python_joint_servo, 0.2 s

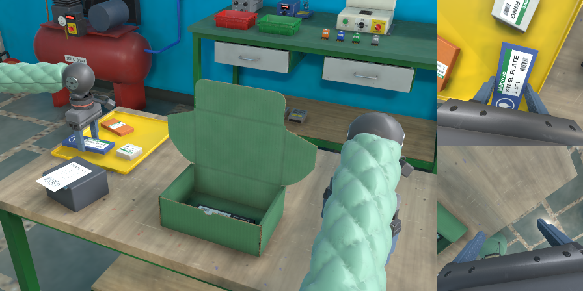R joints 126 62 -113 92 106 -99 27, 769 -511 156, 0 0 -100, 0 -100 0, 110. L joints 106 65 -95 117 100 -95 -10, 664 351 31, 0 0 -100, -88 -47 0, 59. Torso joints 459. Base. Camera 173 -826 707, 57 66 -49, 76 -65 1
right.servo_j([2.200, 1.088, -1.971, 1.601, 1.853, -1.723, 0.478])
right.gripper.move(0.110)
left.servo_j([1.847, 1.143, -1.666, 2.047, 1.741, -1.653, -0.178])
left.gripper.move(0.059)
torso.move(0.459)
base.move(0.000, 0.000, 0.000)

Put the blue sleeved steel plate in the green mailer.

left.servo_j([1.867, 1.079, -1.632, 2.039, 1.784, -1.683, -0.125])
left.gripper.move(0.053)
